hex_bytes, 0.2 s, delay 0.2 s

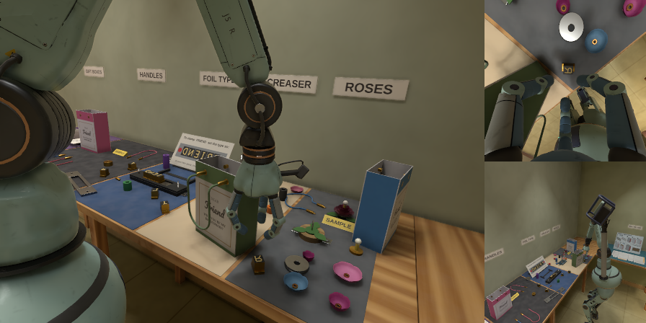R 48 287 465, 7 99 8, -31 9 -94, 42, tips 0 -29 146, 25 15 146, -25 15 146. Base. Camera 396, 2 31 95, 100 -5 0

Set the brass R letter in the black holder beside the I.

8038028097F97FB806B41800800800800800800800800800800800800
